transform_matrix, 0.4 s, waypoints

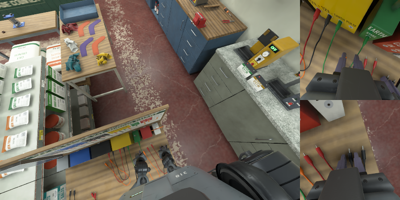R 97 -103 16, 35 -6 -93, -15 -99 0, 26. L 132 114 86, 35 10 -93, 29 -96 0, 26. Base. Camera 213 -19 1061, 34 -12 -93, -33 -94 0
right matrix: 0.923 -0.147 0.355 0.097 -0.136 -0.989 -0.056 -0.103 0.359 0.004 -0.933 0.016; gripper: 0.026
left matrix: 0.893 0.287 0.346 0.132 0.269 -0.958 0.101 0.114 0.361 0.003 -0.933 0.086; gripper: 0.026
base: 0.000 0.000 0.000

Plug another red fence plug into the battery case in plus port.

right matrix: 0.924 -0.147 0.353 0.097 -0.136 -0.989 -0.057 -0.104 0.357 0.004 -0.934 0.016; gripper: 0.000
